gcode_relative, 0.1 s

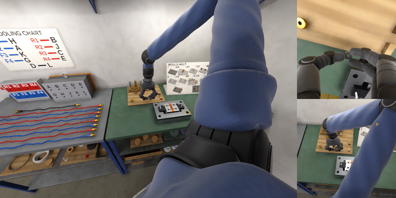R 592 -513 56, 0 1 -100, -37 -93 -1, 10, tips 0 -15 158, 15 17 160, -15 17 160. Base. Head -44 40. Camera 117 -66 609, 55 -52 -65, -69 -72 0

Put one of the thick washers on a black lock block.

G91 G1 X-8.2 Y0.2 Z8.0 A0.0 B-0.1 C-6.5 S0.0
